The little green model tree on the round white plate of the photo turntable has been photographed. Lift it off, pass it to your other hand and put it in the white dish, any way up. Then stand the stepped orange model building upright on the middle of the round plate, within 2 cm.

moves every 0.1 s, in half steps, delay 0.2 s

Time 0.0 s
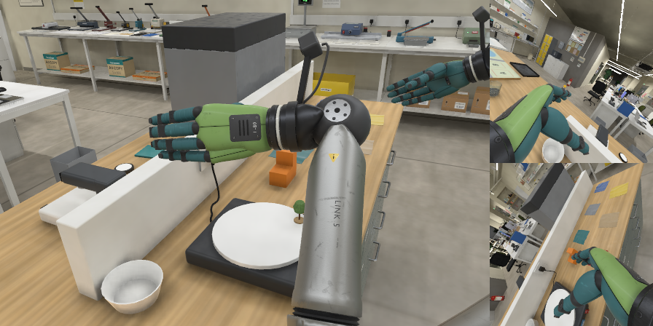C528 R587566466405531493505535593096t515488623i521606624m504606625r487607622l472604602e687595481 L475555385443534575582520553096t515512623i521394624m504394625r487393622l472396602e514602300

hold
Lm500502500
Li498500500m500519499r500511501l500502501
Li496500500m500544485r500542494l502524507
Li495500500m502555462r502563467l506554496
Lm502541456r503551448l507561468
Li498500500m502517469r502523457l505538455
Ll501511465
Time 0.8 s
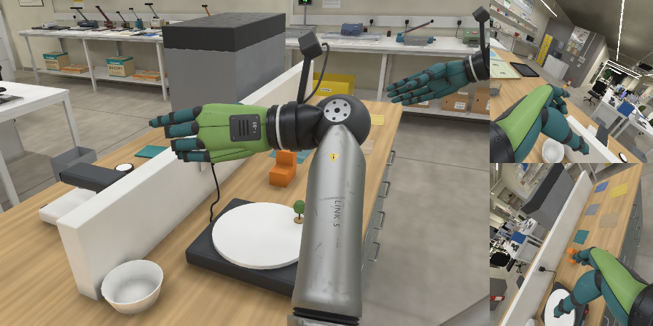C528 R587566466405531493505535593096t515488623i521606624m504606625r487607622l472604602e687595481 L475555385443534575582520553073t515512623i516395624m505453591r489457590l477451597e514602300

Lm500501494l500500486
Lm500500496r500500498l500499494
Rm500498500 Lr500500498
Ri498500500m500481499r500489501l500498501 Lr500500498
Ri496500500m500456485r500458494l502476507 Lr500500498
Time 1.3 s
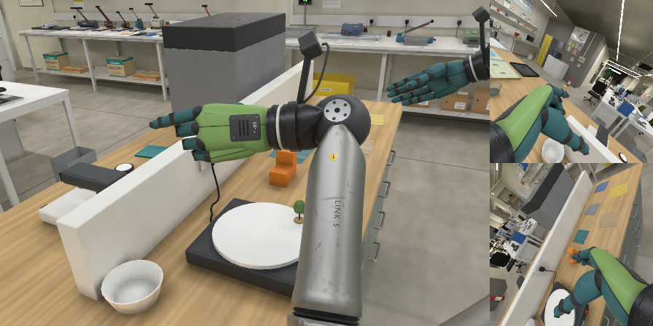C528 R587565466405531493505535593096t515488623i521606624m504606625r487607622l472604602e687595481 L475555385443534575582520553072t515512623i515395624m506456575r490461570l478461561e514602300

Ri495500500m502445462r502437467l506446496
Rm502459456r503450448l507439468 Lr500500498
Ri498500500m502483469r502477457l505462455 Lr500499499
Rl501489465 Lr500499499
Rm500499494l500500486
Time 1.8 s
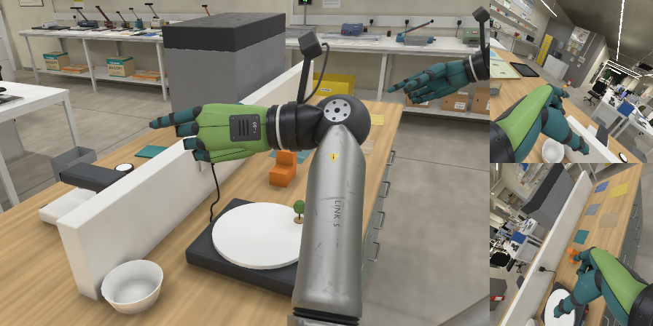C528 R587566466405531493505535593072t515488623i516604624m506545585r490540580l478541586e687595481 L475555385443534575582520553072t515512623i515395624m506456575r490461567l478461560e514602300

Ri500499500m500500496r500501495l500501494
R489510494505498495500t500506501i500494501m500500497
R471524484513494490500t500511501i500489501
R456538474520490483500t500512501i500486501
R447546472523488480500t500513500i500486500
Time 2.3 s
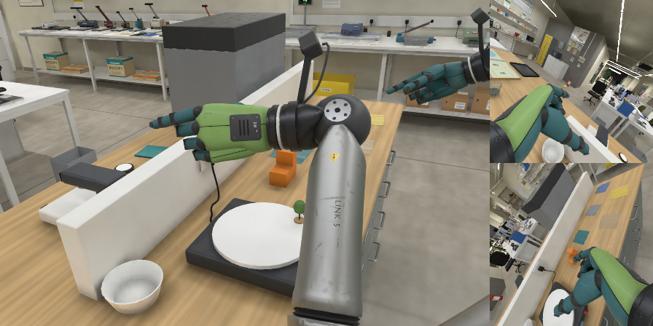C528 R585567465406534493505532595066t515491624i516601625m506544575r490540567l478539560e686595481 L475555385443534575582521553072t515512623i515395624m506456575r490460566l478461560e514602300

R443550468525486478500t500512500i500494500
R441552469527486478500t500506500i500494500e445494498
R443552468527488478500t500502500i500497500e445492496
R443552470525488478500t500508500i500489500m500500498r500500498l501500498e445494494
R443552470525488478500t500502500i500499500m500500499r500500499l501500500e442494491
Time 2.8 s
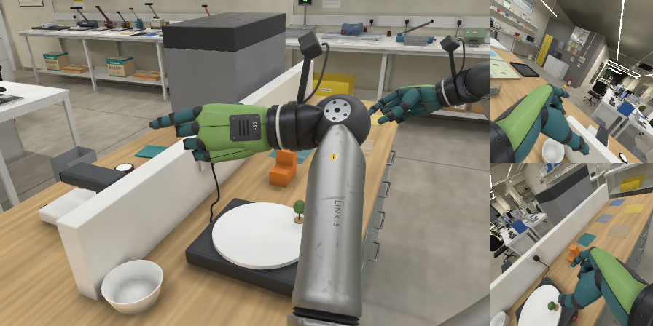C528 R569582456417555493497507600041t515508624i516584625m506544575r490540566l478539560e669595481 L475555385443534575582520553072t515512623i515395624m506456575r490460566l478461560e514602300

R443552470525486478500t500508500i500494500l500500499e442496489
R441554473525486478500t500498500i500504500m500500501r500500501l500500501e443496486
R443554474525488480500e443494484
R443556474527488480500e443492482
R442556475527488478500
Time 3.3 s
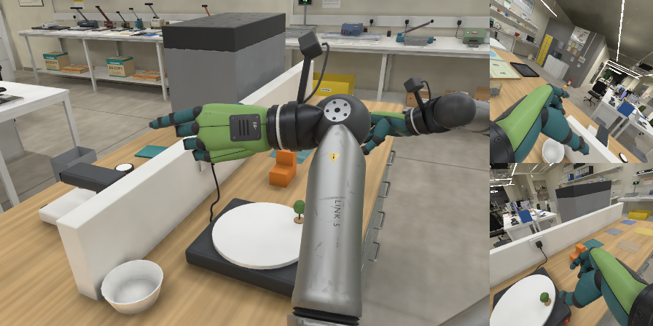C528 R555596449429570499485487598034t515513624i516580625m506544574r490540566l479539559e657594478 L475555385443534575582521553072t515512623i515395624m506456575r490460566l478461560e514602300

R442558478525488478500
R445558482523488480500
R452556487518490485500e458500478
R461548494511494490500
R475532498505496495500
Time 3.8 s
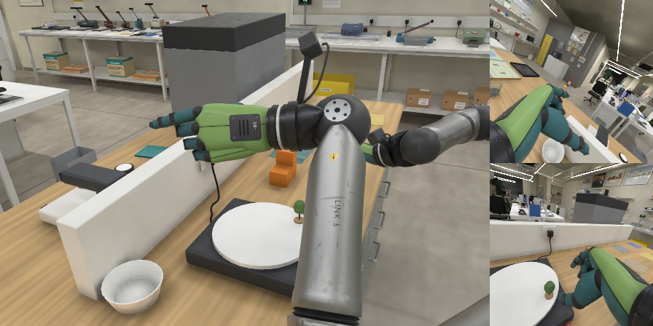C528 R539614443444582511469467589038t515510624i516583625m506544574r490540566l479539560e639593471 L475555385443534575582520553072t515512623i515395624m506456575r490460566l478461560e514602300

R492514499
hold
hold
R498502500t500501500i500499500
R486518502t500504500i500497500
R474536504t500510499i500490499m500500498r500500498l500500498
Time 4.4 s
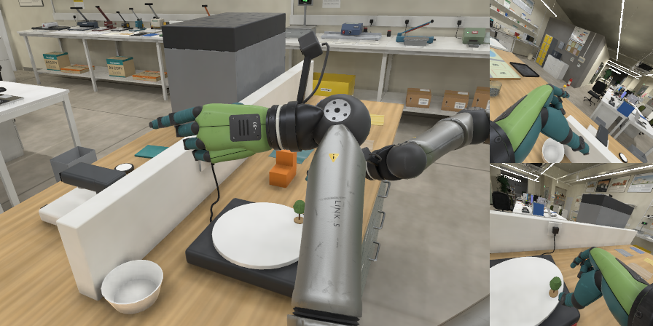C528 R536618443446583512467466588038t515510624i516583625m506544574r490540566l479539560e637594469 L475555385443534575582520553072t515512623i515395624m506456575r490460566l478461560e514602300

R468544503t500503500i500497500m500499500r500500499l500500499
R468544503t500498500i500502500r500500501l501500500e483516484
R474540504m500500501r500500501e488510488
R481528505l500500501
R490514503
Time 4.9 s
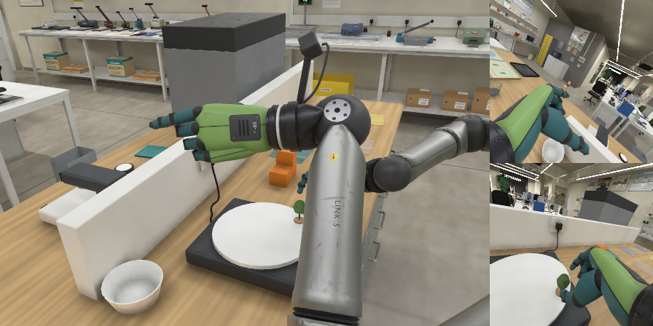C528 R529628444446583512467466588032t515514624i516579625m506543574r490540566l479539559e633599465 L475555385443534575582521553072t515512623i515395624m506456575r490460566l478461560e514602300

R498504500
hold
hold
Rt500504500i500497500
Rt500509500i500492500
Rt500512500i500488500
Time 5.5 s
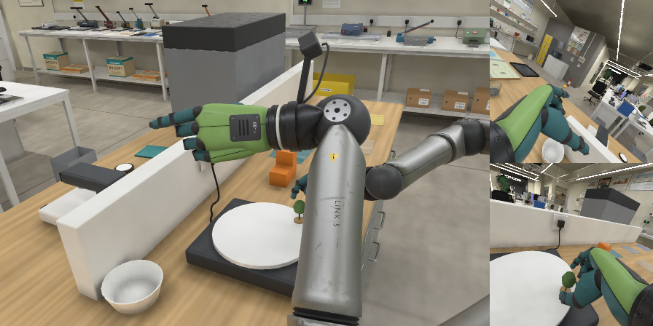C528 R527631445446583512467466588034t515513624i516580625m506544574r490540566l478539560e633599464 L475555385443534575582520553072t515512623i515395624m506456575r490460566l478461560e514602300

Rt500511500i500489500
Rt500510500i500490500
Rt500502499i500497499l501500499
Rt500505498i500494498m500500497r500500498l501500498
Rt500509497i501490497r500500497l501500497
Ri501491498m500500497r500500497
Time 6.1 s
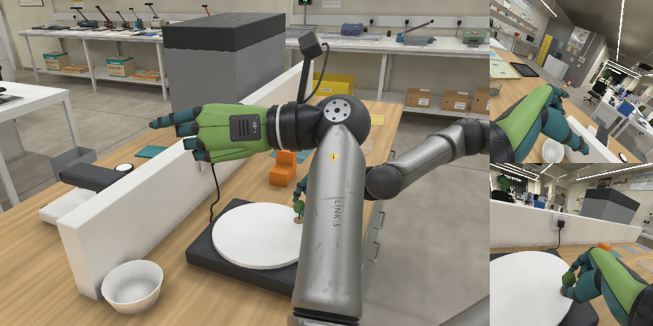C528 R527631444446583512467466588016t515525625i515569626m506544574r490540566l479539560e633599464 L475555385443534575582520553072t515512623i515395624m506456575r490460566l478461560e514602300

Rt501510498i501490498m500500497r500500497l501500497
Rm500500497r500500497
Rm500500497r500500497l500500498
Rm500500497r500500497l500500498
R500498500 L500502500t500497501i500502501
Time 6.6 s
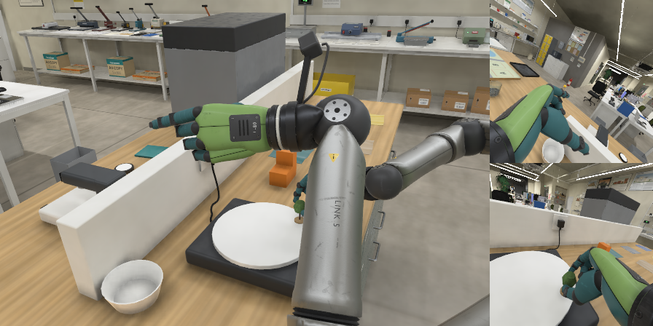C528 R527631445446583512467466588015t515525624i515567625m506544569r490540562l479539555e633599464 L475555385443534575582520553072t515512623i515395624m506456575r490460566l478461560e514602300

R498484500492502501500m500500497r500501497l500501498 L501510504502506498500t500492501i500508501
R498470500482506501500 L501518508506512497500t500489501i500512501
R496470501474510502500m500500497l500501498 L502526512507518495500t500488500i500511500
R496474501470514503500 L502532514509520495500t500488500i500507499
R494476503466514501500m500501498r500501499l500501499 L502534514509522495500t500488500i500508499e525538478
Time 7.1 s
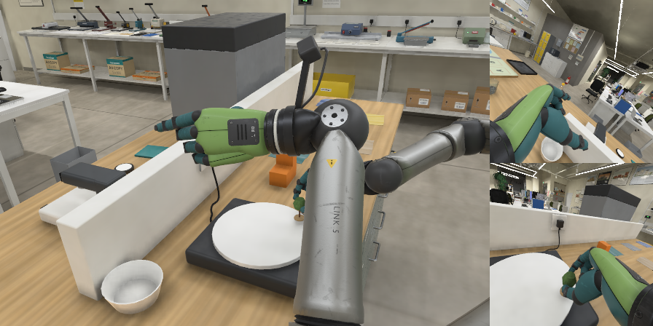C528 R527627444446584506470474592015t515525624i515567625m506544565r490541557l479540552e633599465 L475558386449533579586518548057t515503624i515406626m506456575r490460566l478461560e517606297

R494476503466514501500 L504536516509522495500t500493500i500505500e528540482
R494478501468514503500 L504534516511522494500t500494500i500505500e526544488
R492478501468512503500r499502499l500501500 L502534516511522494500t500496500i500505500m500500499l501500499
R490478502466512503500e493498495 L502534514509522495500t501484499i501517499m500500497r500500498l501500498
R490480500466514503500 L502536516509522495500t500499500i500503500m500501500r500500499l501500500
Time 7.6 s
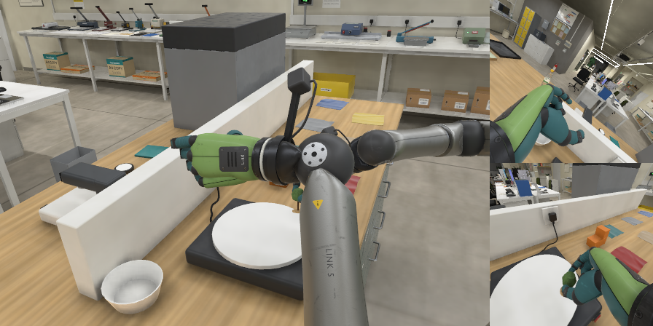C528 R525621444444582489481501598016t515525624i515567625m506545562r490541557l478541551e631600463 L476566390466528590594510533040t515490624i516415625m506456575r490460566l478461560e522615294

R490480500468514503500 L502536516509522493500i499497500m500500501r500500501
R490482500468512501500 L502534516509522493500r500500501l500500501
R490482500466512501500 L505532517511522494500
R488482500468514503500 L505534517511522494500
R488482498468514503500 L503534518509522495500t500501500
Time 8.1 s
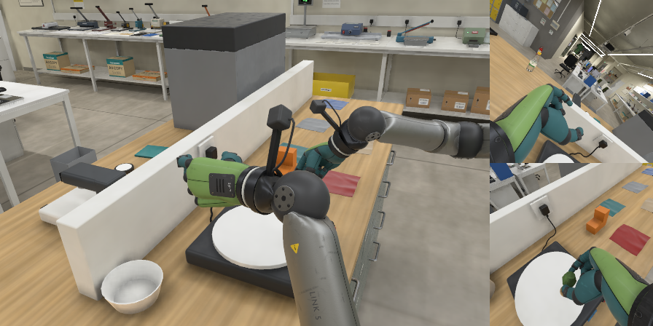C528 R522615443440573469494535594016t515525624i515567625m506545562r490543556l478542551e628601461 L478576395489519597599501511034t515487624i515419625m506456574r490460566l479461560e531626292

R488484498466514503500 L503534520509522495500
R486486498468512503500e491498491 L505532519509522495500e510500484
R486486498468512503500e491488497 L505534519509522493500e505494481
R486484498468514503500e494482503 L505534519509522493500e502490484
R486486498466514501500e497480505 L507534521509522495500e498488486
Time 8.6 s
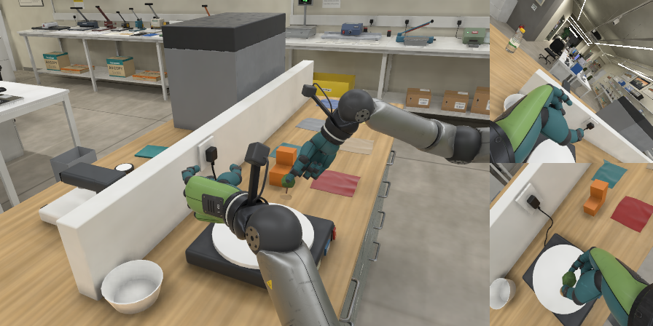C528 R519610442434561457503560580016t515525624i515567625m506545562r490543556l478542551e626602458 L480584400508511599600497492036t515488624i515418625m506456575r490460566l479461560e534628290

R483486496466512503500e497480505 L507532521511522494500
R483488496466512503500e499484504 L507530521511522494500
R485488496468514503500e499484504 L505530521509522493500
R485490496468514501500e498486502 L506530523509522493500
R483490496466512503500e498490500 L508528523509520495500
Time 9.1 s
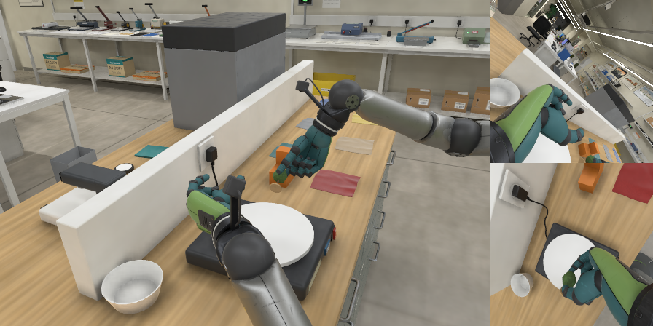C528 R513605441426543448511584554016t515525624i515567625m506545562r490543556l478542551e625596459 L483593406531499595595493469036t515488624i515418625m506456575r490460566l479461560e533625287

R481488495466512503500e495498497 L510528525509522495500
R483490494468514503500e495498497 L512526526509522495500
R483492493468514503500e498496500 L514524528509522495500
R483492494466512503500e498494500 L515520530509520495500
R483492494466512503500e498494500 L517516532509518495500
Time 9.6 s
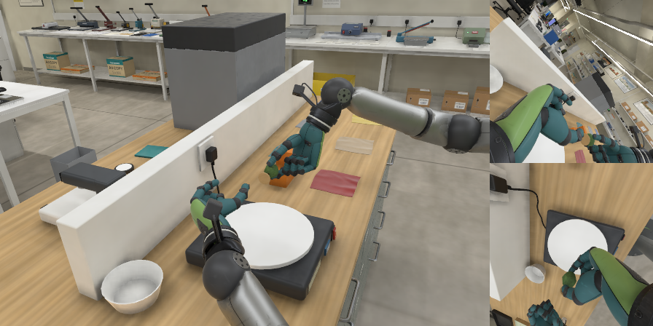C528 R508602439419525447514596524016t515525624i515567625m506545562r490543556l478542551e624594459 L486601413549488586586491450036t515488624i515418625m506456575r490460566l479461560e536636301

R483494494470512503500e498494500 L519510530506512497500
R487494494476510502500e500494502 L518502526504508497500
R493496495e500496502 L510500515
R498498500496502501500e500498500
hold
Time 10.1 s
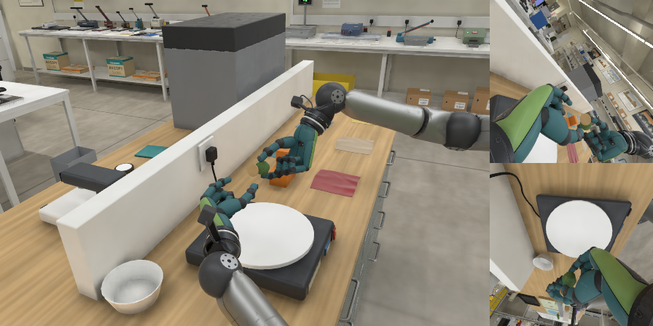C528 R504599437413510451514599496016t515525624i515567625m506545562r490543556l478542551e624593459 L491603421559481578578491438036t515488624i515418625m506456575r490460566l479461560e537640310

hold
L512500512
L524498527
Rt500510498 L530498536
L532498538
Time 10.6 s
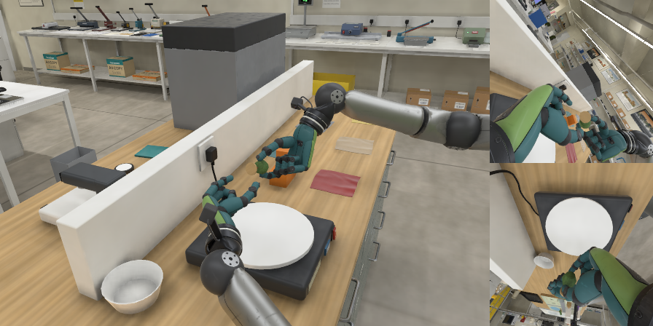C528 R504599437413509452513599495016t515525624i515567625m506545562r490543556l478542551e624593459 L492603422559481578578491439036t515488624i515418625m506456575r490460566l479461560e537640310

L532496536
L527494532
L520496525
L515496518
L507496509
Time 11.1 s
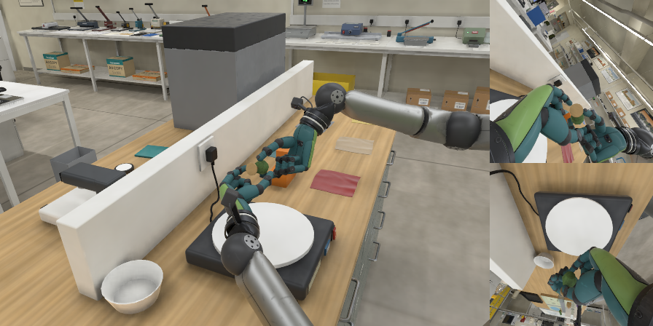C528 R504599437413509452513599495016t515525624i515567625m506545562r490543556l478542551e624593459 L501602432559481578578492438036t515488624i515418625m506456575r490460566l479461560e536641315

L503500504
hold
hold
Lt500497500i500503500
Lt500492500i500509500
Lt500488500i500512500
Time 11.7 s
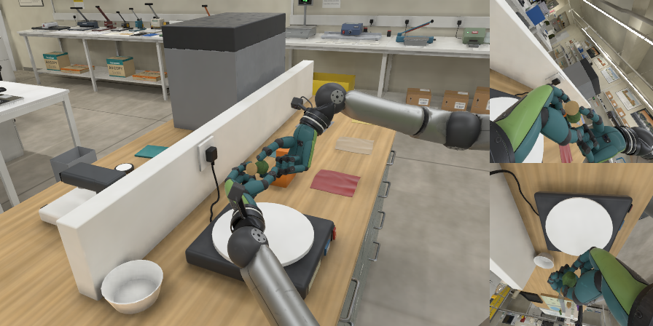C528 R504599437413509452513599495016t515525624i515567625m506545562r490543556l478542551e624593459 L502601434559481578578491438035t515487624i515419625m506456575r490460566l479461560e536640315

Lt500489500i500512500
Lt500490500i500511500
Lt500501500i500501500
Lt500499499i501505499m500500499r500500499l500500499
Lt501494498i502509497m500500497r500500497l501500497
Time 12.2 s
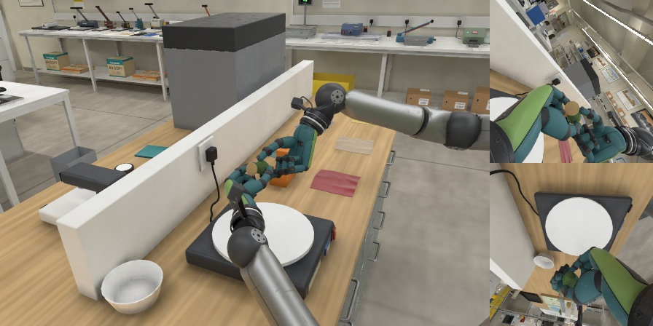C528 R504599437413509451513599495016t514526624i515567625m506545562r490543556l478542551e624593459 L502602434559481578578491439017t515475625i515430626m506456574r490460566l479461560e536640315

Lt501492498i502511497
Lt500490498i501512497m500500497r500500497l501499497
Lm500500497r500500497l501500497
Lm500500497
Lt501490498m500500497r500500497l500500498
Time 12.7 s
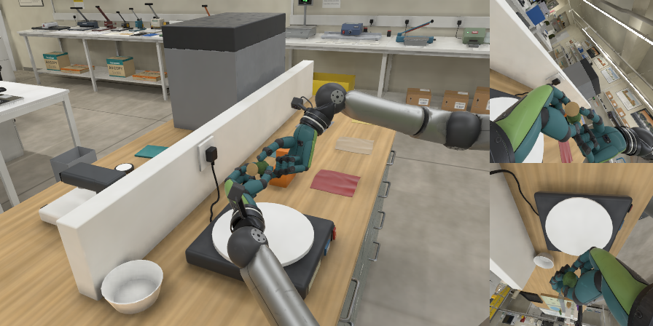C528 R504599437413509451513599495016t514526624i515567625m506545562r490543556l478542551e624593459 L502602434559481578578491439016t515475624i516432625m506456571r490460563l479460556e536640315

Rt502507499i502492498 Lm500500497l500500498
Rt501502500i501497500 Lm500500497r500499497l500500498
Rt500499500i500501500
Rt500499500 Lt501491498m500500497r500499498l500499498
Rt500498500i500502500
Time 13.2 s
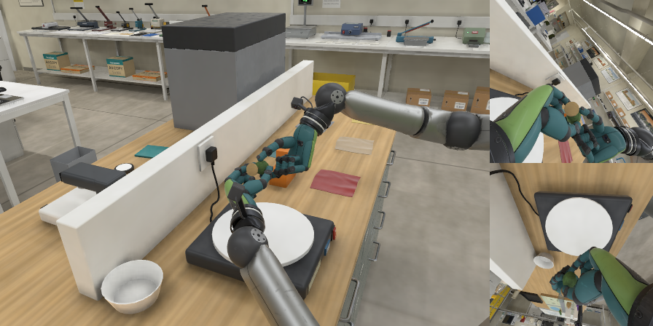C528 R504599437413509452513599495017t514525624i515568625m506545562r490543556l478542551e624593459 L502601434559481578578491439016t515475624i515431625m506456566r490460558l479461553e536640315

Rt500498500i500502500
Rt500494500i500506500m500500502r500499501l500499501 Lm500499499r500499499l500499499
Rt501491500i500509500m500499506r500499502l500500503
Ri500508500m500499508r500498506l500499504
Rt501495500m500499507r500499504l501498506 Lr499499499l500499500
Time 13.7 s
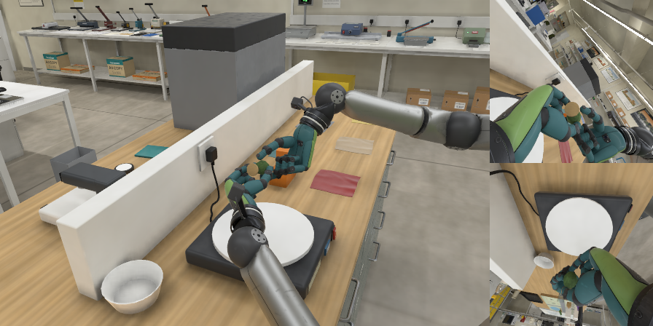C528 R504599437413509452513599495026t514519624i515575625m506544565r490542557l478541552e624593459 L502602434559481578578491438017t515475624i515432625m506455563r490458557l478459551e536640315

Ri500502500m500500506r501497504
Rr500498503l501500502
Rr500499503l500500502
Rm500500501
hold
Rr500501501l501499501
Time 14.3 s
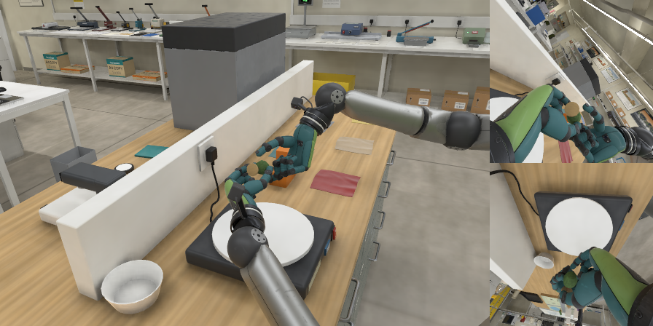C528 R504599437413509452513599495033t515514624i515580625m506544574r490539564l478540558e624593459 L502602434559481578578491438017t515475624i515432625m506455563r490458556l478458551e536640315

R502500502r500501501 L497500496
R521496517502500500500r500501501 L479502483496498501500
R544492534506500497500 L461504468490494502500
R554492552515500494500 L450504463480488503500
R554492561525498492500 L444506464474482504500
R546494564531498489500 L445508468470480505500
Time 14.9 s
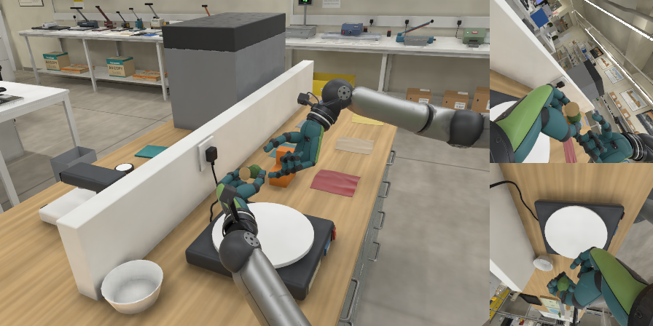C528 R512598444413514452516599501033t515514624i515580625m506543574r490540566l479539560e630592465 L494602429556488582581487443017t515475624i515432625m506455563r490458556l478458551e533636309

R542496566535500489500e528458526 L445510470468480505500e458424448
R536498563537500488500 L448510476468480505500
R534500566537500488500 L446510476468478505500
R530504566534500487500 L444512476470478503500
R528504566534502487500 L446514478470480503500
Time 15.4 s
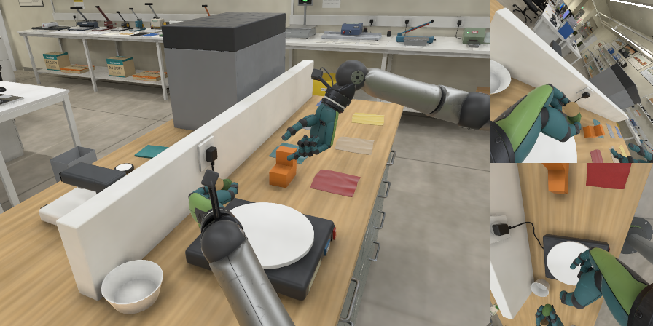C528 R523598462416537460525591532033t515514624i515580625m506543574r490540566l479539560e638583471 L479606421539515591591477465017t515475624i515432625m506455563r490458556l478458551e523618297

R527504569537502488500 L444514478468480505500
R525508569537500488500 L444514478468478505500
R522510567535500489500e511474506 L447516482468478505500
R520510568535500489500 L445518482468480505500
R520510568537500488500 L447518482468480505500
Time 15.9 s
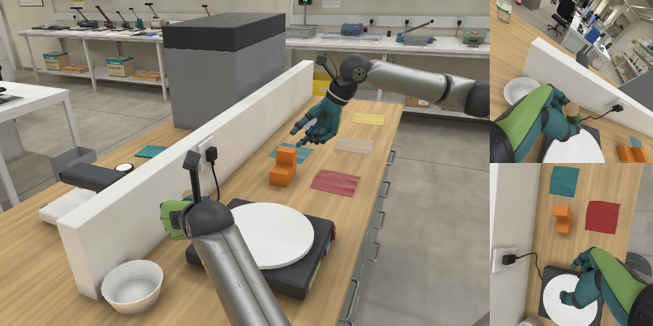C528 R530601482421556476534573560033t515514624i515580625m506543574r490540566l479539560e642576474 L463612415520543588596474491017t515475624i515432625m506455563r490458556l478458551e518610298

R518514566536502486500 L447520484468478505500
R516516566535502489500 L449522485470478503500
R516518566535500489500 L449524485468480503500t500490498r500499500
R514522569537500488500 L449526485468480505500
R510524567537502488500 L452530487470480505500
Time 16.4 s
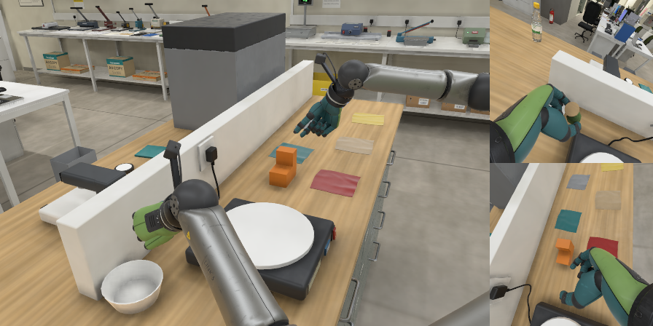C528 R534604499427568496540548578033t515514624i515580625m506543574r490540566l479539560e643574475 L450618410505565576596477514017t515475624i515432625m506455563r490458556l478458551e515607305

R508528564535502489500e493500497 L452534489468480505500
R505532562535500489500 L454538491468480505500
R502538564535500489500 L456544492470478505500
R497546559531500491500 L463550494472480504500
R493548546521500495500 L473554496480486503500
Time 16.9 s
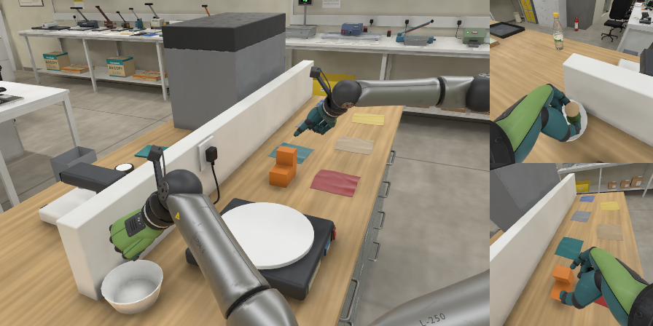C528 R537613521435573523544511589033t515514624i515580625m506543574r490540566l479539560e641576473 L435629405489586551591489539017t515475624i515432625m506455563r490457556l478458551e511606322

R488546530512502496500 L483550496488492502500
R492528515 L491530497
R496510503 L498510500
hold
hold
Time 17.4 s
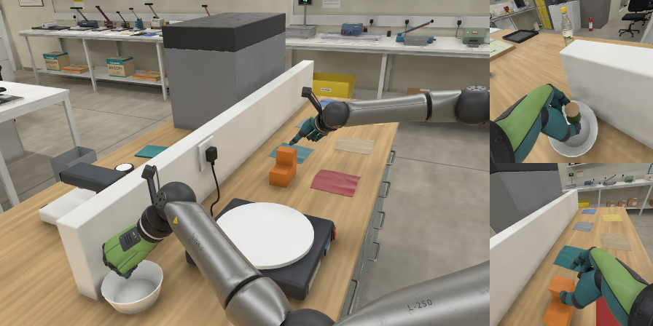C528 R535622528438572531544500590033t515514624i515580625m506543574r490540566l479539560e636581470 L430639404485590541589495546017t515475624i515432625m506455563r490457556l478458551e512608328

L500502500
Rt500497501i500504501m500500504r500500501
Rt500489501i502513501m499505522r500498512l500499504 L500500500
Rt500481500i504520500m498528544r498512541l501500525
Rt501479498i505519498m498552543r497546554l497524545
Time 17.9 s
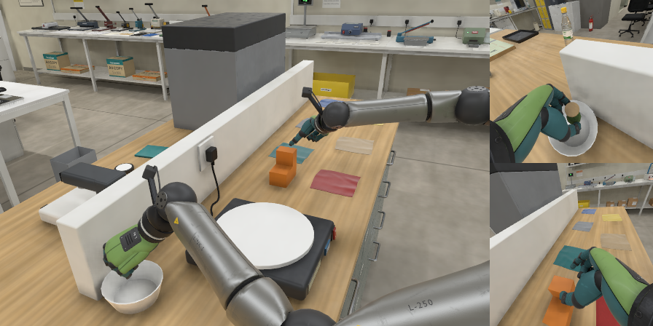C528 R535622528438572531544500590036t515512625i515582626m506543577r490540566l479539560e636581470 L430639404484590541589495546017t515475624i515432625m506455563r490457556l478458551e512608328

Rt501484498i504513498m499551526r497564540l492559539
Rm500533508r499553514l492562516
Rm500517500r501522500l497537497
Rr501510498l500515493
R500502502t500503501i500494501m500497499r500500499l500496502 L500502500
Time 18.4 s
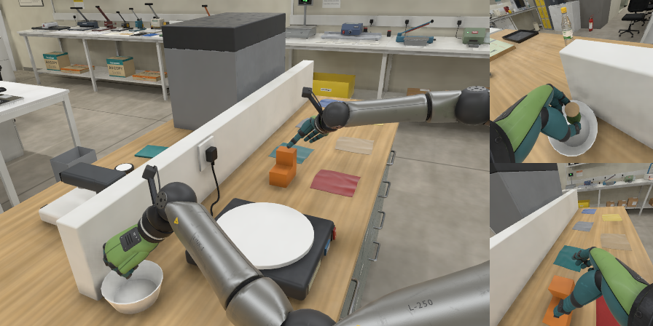C528 R535622528438572531544500590096t515488623i521606624m504600626r487601623l472596607e636581470 L430639404484590541589495546017t515475624i515432625m506455563r490457556l478458551e512608328

R496516503t500508501i500488501m500489500r500493499l500494503 L499516504
R492534503t500513501i500486500m500487500r500489500l500489504e484512490 L495532509
R487546506t500514500i500488500m500487500r500488500l500496502 L495544509
R483548507502502500500t499512500i500495500m500495500r500489500l500496501 L497546507e503508508
R481544509t499506500i500495500m500495500r500495500 L499542504
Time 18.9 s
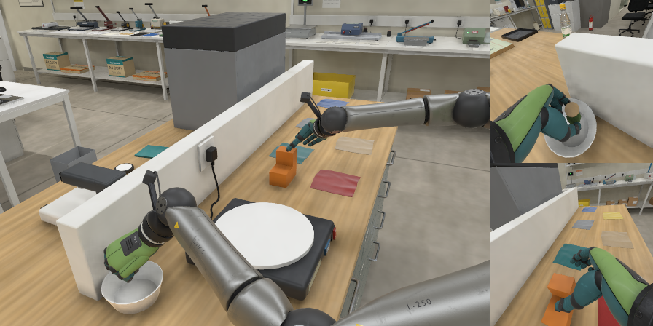C528 R533628529438572530544500590075t516500624i521590625m504591625r488594622l473589609e633584468 L430645405485590541589494546017t515475624i515432625m506455563r490457556l478458551e513610330

R481536509t500503500i500498500m500499500r500496500 L498536502
R483528509t500506500i500495500m500497500 L500530502
R487520508t500501500i500499500m500500501 L500520500
R492510503t500506500i500497500m500498500 L500512500
Rt500499500i500501500m500499500
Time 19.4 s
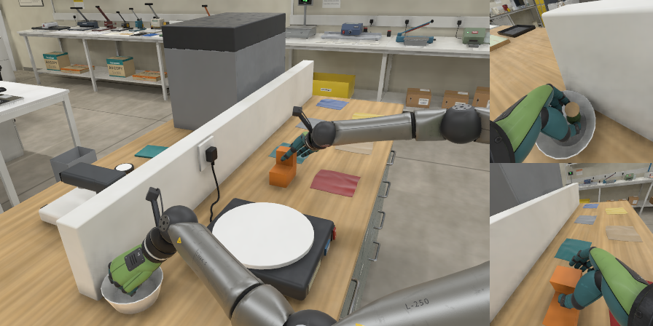C528 R529637531438572531545500589062t515509624i521585625m504586625r488586622l473587609e625589461 L430653406484590541589495546017t515475624i515432625m506455563r490457556l478458551e514612331

hold
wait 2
Rt500503500i500497500m500497500r500497500l500498500 Lt500492498i501508498
Rt500509500i500491500m500492500r500492500l500492500 Lt500497500i500503500
Rt500512500i500488500m500488500r500488500l500489500 Lt500501500i500499500
Rt500511500i500488500m500488500r500488500l500490500 Lt500501500i500499500
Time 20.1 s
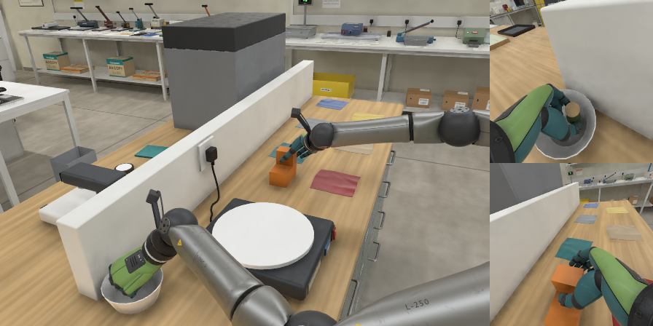C528 R528638532438572532545500589061t515509624i521585625m504585625r488585622l473587609e623590459 L430654406484590541589495546017t515475624i515432625m506455563r490457556l478458551e514612331

Rt500510500i500488500m500488500r500488500l500490500 Lt500502500i500498500
Rt500499500i500501500m500501500r500495500l500495500 Lt500502500i500498500
Rt501506498i500499499m500502499r500499500 Lt500506500i500494500m500500502r500501501l500501501
Rt501515497i500497499m500501499r500499499 Lm500501505r500500503
Rt501518496i500493498m500497499r500496499 Li500496500m500502507r500501504l501502505
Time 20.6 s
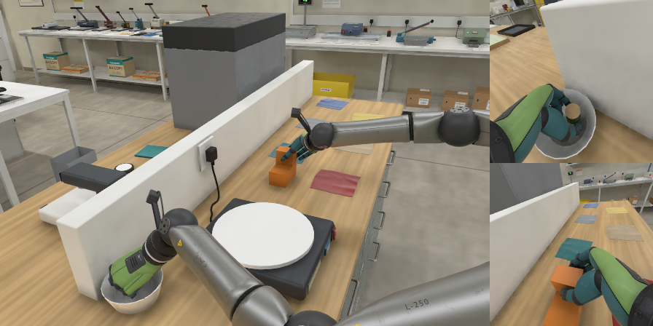C528 R528638532438572532545500589039t515518625i521572626m504572625r488570622l472571610e623590459 L430655406484590541589495546021t515478624i515429625m506455563r490457556l478458551e514612331

Rt501515497i500492498r500496499 Li500498500m500501507r500503505l501501503
Rt501517497i500488498m500494499l500497500 Lm500500506r500502506l501501506
hold
Rt500517496 Lr500499503l500501504
Ri500490498 Lm500500501r500500502
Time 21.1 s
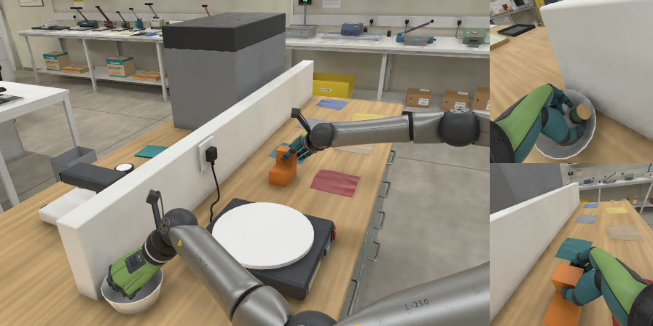C528 R528638532438572532545499589035t516521624i521571625m504572625r487571622l472570610e623590459 L430654406484590541589495546028t515483624i515423625m506457573r490460563l479460557e514612331

L500496500
L501480496
L502458490
L506434483
L511418478500500502500
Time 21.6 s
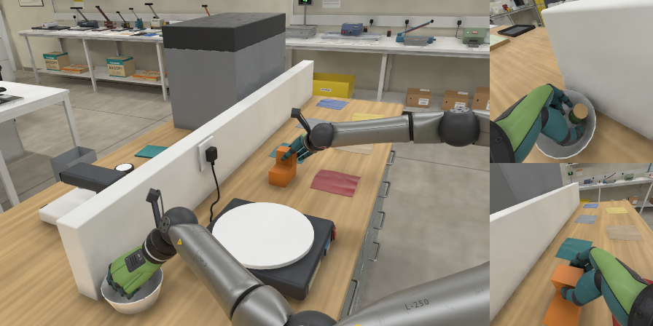C528 R528638532438572532545499589035t515521624i521571625m504571625r487571622l472568610e623590459 L430653406484590541589495546028t515483624i515423625m506457574r490460566l478461560e514612330

L516408475502500510500
L518408473502500516500e492474447
L521410468503498522500
L523416468503498522500
L522434474503500518500
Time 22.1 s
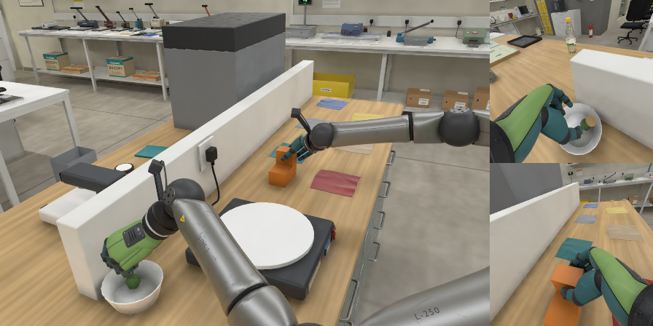C528 R528638532438572532545500589035t515521624i521571625m504571625r487571622l472568610e623590459 L433628399476588542589502546028t515483624i515423625m506457574r490460566l478461560e511605317

L517452479504500514500
L510476488501500508500
L503492495
L500500500
hold
